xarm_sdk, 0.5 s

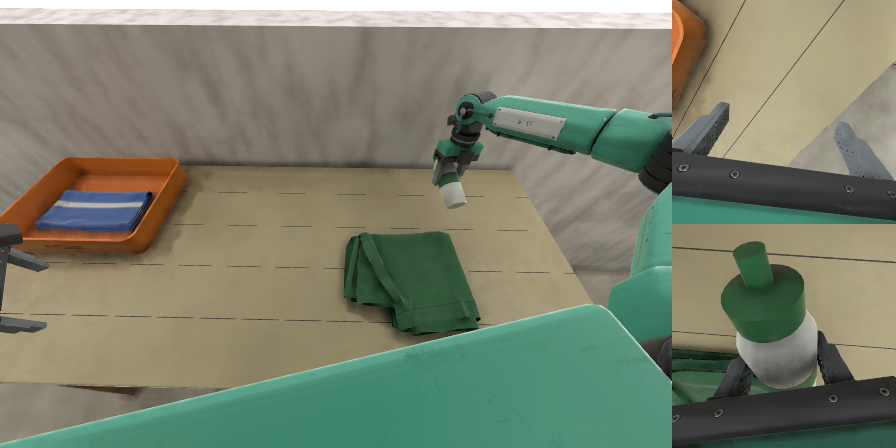R 621 -456 134, -12 9 -99, 0 -100 -9, 57. L 419 476 213, 17 -1 -99, -96 -24 -16, 109. Base. Head -12 52. Camera 128 -16 656, 60 -13 -79, -21 -98 0
right.set_servo_cartesian([621.1, -456.2, 133.7, -175.0, 7.0, 0.5])
right.set_gripper_position(439)
left.set_servo_cartesian([419.5, 476.0, 213.0, -170.6, -3.0, -76.7])
left.set_gripper_position(839)
base.move(0.0, 0.0, 0.0)
head.move(-12.0, 51.9)

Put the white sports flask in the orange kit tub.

right.set_servo_cartesian([656.1, -371.0, 165.6, -172.7, -7.6, 5.2])
right.set_gripper_position(363)
left.set_servo_cartesian([419.6, 476.0, 212.9, -170.6, -3.0, -76.7])
base.move(0.0, -0.2, 0.0)
